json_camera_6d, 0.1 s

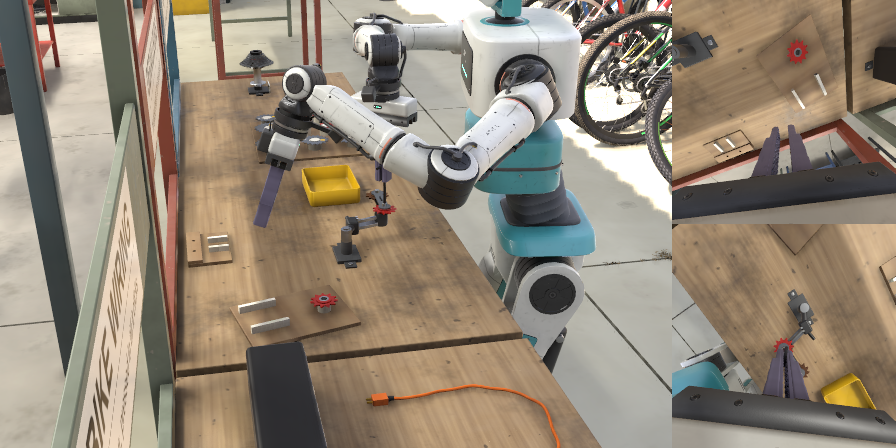R 98 -102 1741, 2 91 42, -86 -20 48, 4. L -135 -12 1539, -31 89 32, -4 33 -94, 16. Base. Camera 799, -2 -91 -42
{"right": {"position": [0.098, -0.102, 1.741], "rotation": [-0.515, 0.371, -0.773, -0.857, -0.198, 0.476], "gripper": 0.004}, "left": {"position": [-0.135, -0.012, 1.539], "rotation": [0.950, 0.306, 0.071, -0.036, 0.330, -0.943], "gripper": 0.016}, "base": [0.000, 0.000, 0.000]}

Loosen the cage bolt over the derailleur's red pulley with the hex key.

{"right": {"position": [0.100, -0.101, 1.741], "rotation": [-0.173, 0.418, -0.892, -0.985, -0.051, 0.167], "gripper": 0.000}, "left": {"position": [-0.135, -0.012, 1.538], "rotation": [0.950, 0.305, 0.071, -0.036, 0.330, -0.943], "gripper": 0.016}, "base": [0.000, 0.000, 0.000]}
